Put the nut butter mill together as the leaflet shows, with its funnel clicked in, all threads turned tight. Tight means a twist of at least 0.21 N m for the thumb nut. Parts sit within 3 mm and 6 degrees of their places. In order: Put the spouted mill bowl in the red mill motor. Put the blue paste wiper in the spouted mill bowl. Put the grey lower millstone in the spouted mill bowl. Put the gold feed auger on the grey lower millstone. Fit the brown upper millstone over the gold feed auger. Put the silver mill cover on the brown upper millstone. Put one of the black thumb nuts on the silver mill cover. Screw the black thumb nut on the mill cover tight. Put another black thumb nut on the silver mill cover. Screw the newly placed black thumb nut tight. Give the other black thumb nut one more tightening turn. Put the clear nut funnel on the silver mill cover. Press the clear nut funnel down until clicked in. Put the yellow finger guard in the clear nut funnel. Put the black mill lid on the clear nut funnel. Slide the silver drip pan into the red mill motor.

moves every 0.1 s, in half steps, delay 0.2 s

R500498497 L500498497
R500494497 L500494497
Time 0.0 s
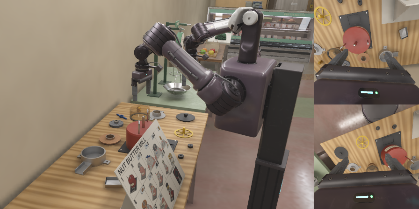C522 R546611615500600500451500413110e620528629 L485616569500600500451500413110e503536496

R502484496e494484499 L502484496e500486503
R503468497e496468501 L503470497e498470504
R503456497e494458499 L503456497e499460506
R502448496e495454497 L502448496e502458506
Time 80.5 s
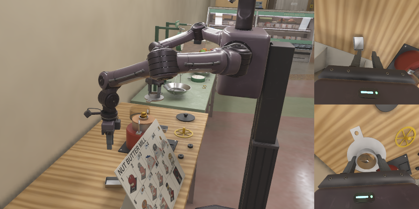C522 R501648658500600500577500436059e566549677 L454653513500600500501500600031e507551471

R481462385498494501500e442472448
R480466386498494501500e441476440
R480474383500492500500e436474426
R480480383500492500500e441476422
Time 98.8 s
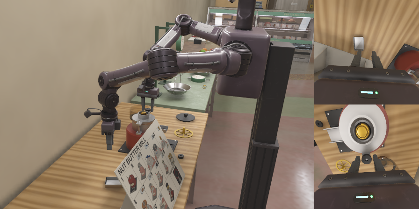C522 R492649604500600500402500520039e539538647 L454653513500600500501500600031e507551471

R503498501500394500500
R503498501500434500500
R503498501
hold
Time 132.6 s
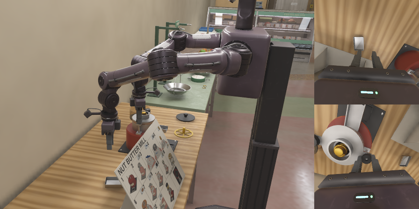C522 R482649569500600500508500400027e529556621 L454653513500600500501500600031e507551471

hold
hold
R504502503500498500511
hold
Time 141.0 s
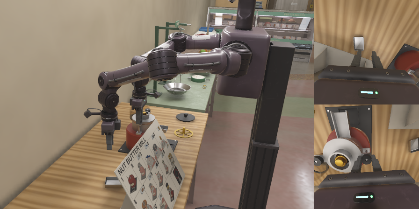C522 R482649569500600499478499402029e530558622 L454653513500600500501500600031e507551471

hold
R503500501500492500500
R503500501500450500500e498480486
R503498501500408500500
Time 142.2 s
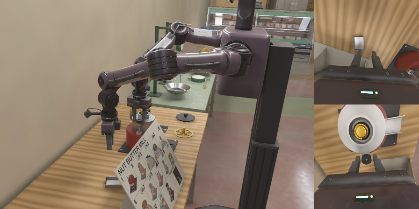C522 R482650569500600500594500466038e530546617 L454653513500600500501500600031e507551471

R504498503500388500500e499506498
R504500503500388500500e499508498
R503500501500386500500e499506494
R503498501500386500500e499504494
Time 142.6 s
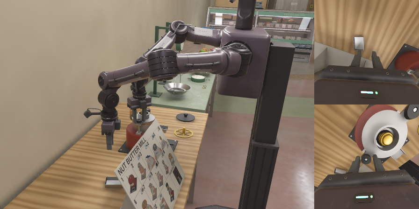C522 R482650569500600500581499559038e530544616 L454653513500600500501500600031e507551471

R503496501500386500500e499502494
R503498501500386500500e499502494
R503500501498386501500e499502494
R504498503498386501500e499504498
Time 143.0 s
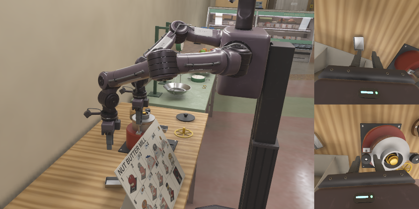C522 R482649569500600501507499600038e530544616 L454653513500600500501500600031e507551471

R504498503500386500500e499506498
R503500501500386500500e499508498
R503498501500388500500e499504494
R504498503500388500500e500498496
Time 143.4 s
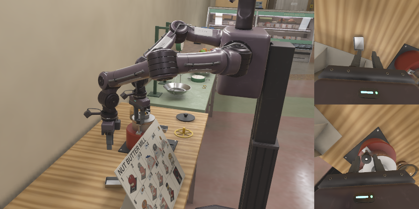C522 R482650569500600500428500569038e530543616 L454653513500600500501500600031e507551471

R504498500500386500500e500500496
R504498500500386500500e499504494
R503498501500386500500
R504498503500394500500
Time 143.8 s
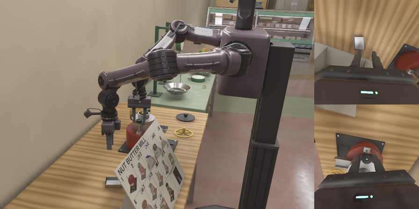C522 R482650569500600500400500501038e530543616 L454653513500600500501500600031e507551471

R504498503500434500500
hold
hold
hold
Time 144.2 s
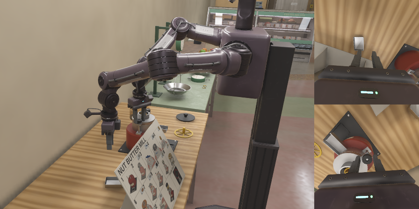C522 R482650569500600500425500434038e530539613 L454653513500600500501500600031e507551471

hold
R503498501500500500486
hold
hold
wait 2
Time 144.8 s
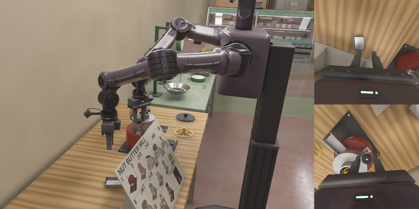C522 R482649569500600500425500434035e530539613 L454653513500600500501500600031e507551471

hold
R505500502500500500494
hold
R505500502500508500500
R505500502500548500500
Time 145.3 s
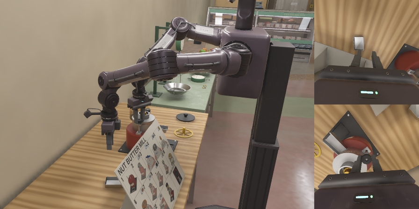C522 R482649569500600500425500434029e530539613 L454653513500600500501500600031e507551471

R505500502500592500500
R505500502500610500500
R505500502498614501500
R505500502500616500500
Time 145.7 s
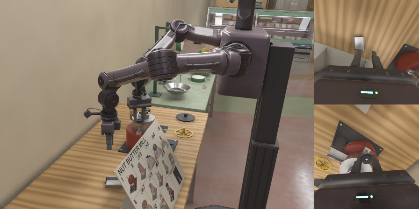C522 R482649569500600500403500474029e530542615 L454653513500600500501500600031e507551471

R505500502500616500500
R505500502500616500500
R505500502500614500500
R505500502500614500500e501518497
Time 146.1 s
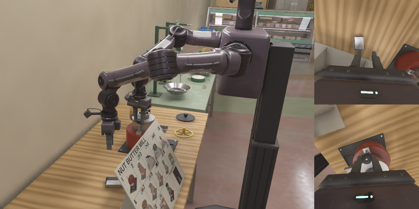C522 R482650569500600500418500557029e529550619 L454653513500600500501500600031e507551470

R505500502500616500500e498502492
R504500503500616500500e498502492
R504500503500616500500e497506493
R504500503500614500500e501504493
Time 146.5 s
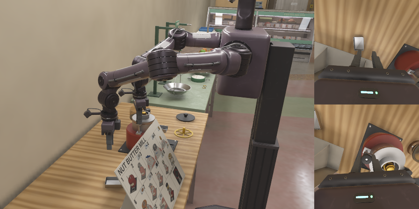C522 R482650569500600500491500600029e529553620 L454653513500600500501500600031e507551470

R504500503500614500500e498502492
R504500503500614500500e497508495
R504500503500614500500e497508495
R504500503500614500500e499504494
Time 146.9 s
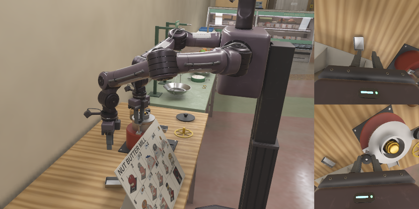C522 R482650569500600500571500571029e529553620 L454653513500600500501500600031e507551471

R504500503500614500500e499504494
R504500503500614500500e497504493
R504500503500614500500e497502493
R504500503500614500500e497504493
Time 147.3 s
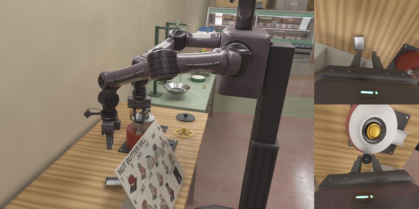C522 R482650569500600500600500492029e529554620 L454653513500600500501500600031e507551471

R504500503500614500500e497510495
R504500503500614500500e499504494
R504500503500614500500e498500492
R504500503500614500500e499506494
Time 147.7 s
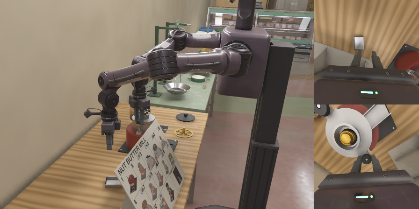C522 R482650569500600500558500419029e529554620 L454653513500600500501500600031e507551471

R504500503500606500500
R504500503500566500500
R504500503500524500500
hold
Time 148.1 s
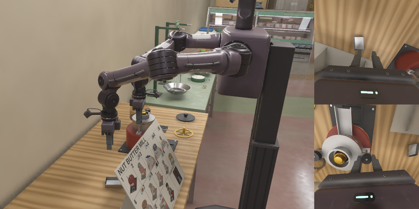C522 R482650569500600500483500402029e529556621 L454653513500600500501500600031e507551471

hold
R504500503500498500510
R504500503500498500509
hold
hold
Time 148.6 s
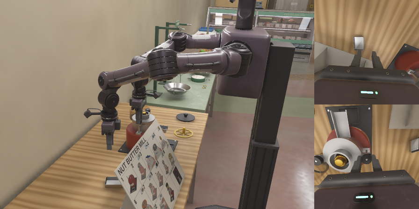C522 R482650569500600500478500402029e530557621 L454653513500600500501500600031e507551471

R504498500498492501500
R504496500500452500500
R503496501500408500500e497474484
R503498501500390500500
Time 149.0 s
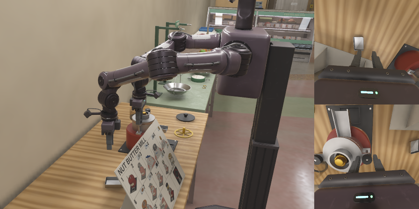C522 R482650569500600500485500401038e530557621 L454653513500600500501500600031e507551471

R505498502500388500500
R505498502500386500500e501470478
R503498501500386500500
R503498501500386500500
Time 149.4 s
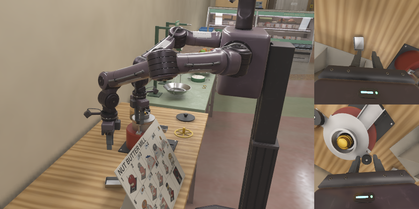C522 R482650569500600500563500422038e529551619 L454653513500600500501500600031e507551471

R503498501500386500500
R504498503500388500500e499498489
R504498503500388500500e498508496
R504500503497386499500e499504498
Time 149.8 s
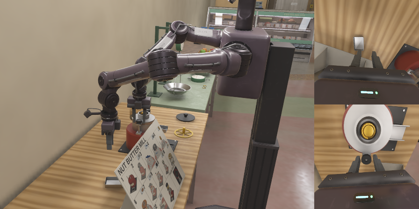C522 R482650569500600501599500488038e530544615 L454653513500600500501500600031e507552470

R503498501498386501500e499504494
R504498503501386502500e499504494
R504498503500386500500e499504494
R503498501500386500500e498508492
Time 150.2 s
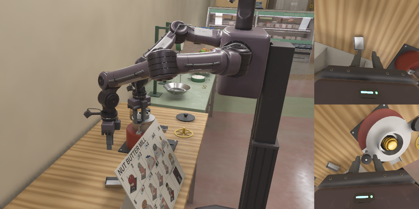C522 R482650569500600500566500575038e530544616 L454653513500600500501500600031e507551471

R503498501500386500500e499506498
R503498501500386500500e499506498
R503498501498386501500e499506498
R503500501498388501500e499506498
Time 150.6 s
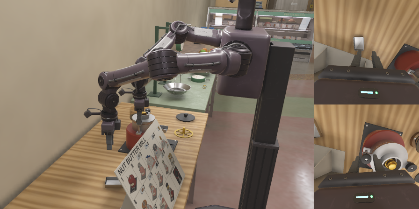C522 R482650569500600501485499599038e530544616 L454653513500600500501500600031e507551471

R504500503500386500500e499500489
R504498503500386500500e500496491
R503496501500386500500e499504494
R503498501500386500500e499506498
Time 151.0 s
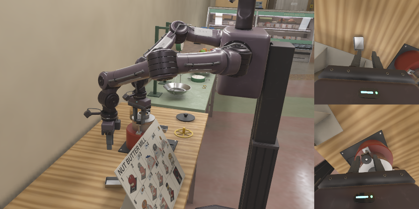C522 R482650569500600500415500552038e530544616 L454653513500600500501500600031e507551471

R504500503500386500500e499506498
R504500503500388500500
R504498500500396500500e502484486
R504496500500434500500
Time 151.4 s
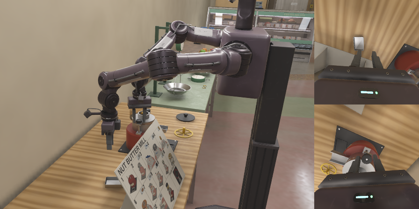C522 R482650569500600500405500469038e530544616 L454653513500600500501500600031e507551471

R503498501500476500500
hold
hold
R504498503500502500486
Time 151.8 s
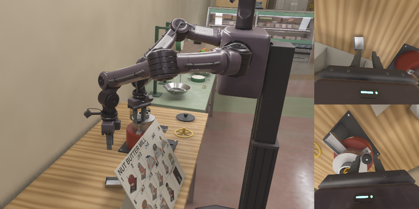C522 R482650569500600500425500434038e530541614 L454653513500600500501500600031e507551471

hold
hold
hold
hold
hold
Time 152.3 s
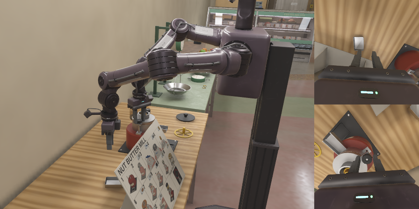C522 R482650569500600500425500434038e530541614 L454653513500600500501500600031e507551471

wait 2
R505500502500500500493
R505500502500500500504
R505500502500508500500
R505500502500548500500
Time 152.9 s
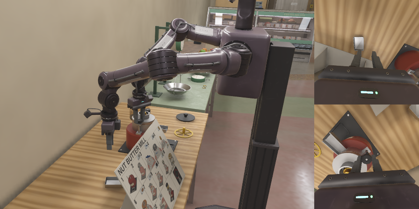C522 R482650569500600500425500434029e530541614 L454653513500600500501500600031e507551471

R505500502500592500500
R504500503500610500500
R504500503500614500500
R504500503500616500500
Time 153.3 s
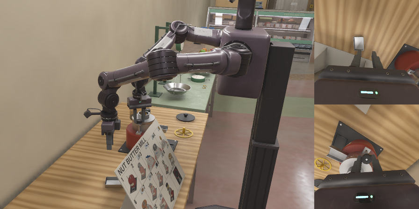C522 R482650569500600500407500464029e530544616 L454653513500600500501500600031e507551471

R504500503500616500500
R504500503500614500500
R504500503500614500500e499522498
R504500503500614500500e499508494
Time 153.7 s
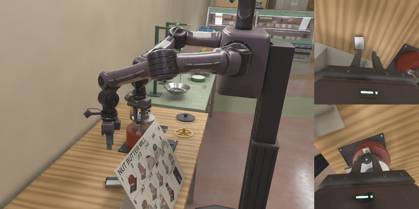C522 R482650569500600500419500558029e529551619 L454653513500600500501500600031e507551471

R504500503500614500500e499506494
R504500503500614500500e499504494
R504500503500614500500e499504494
R504500503500614500500e497508495
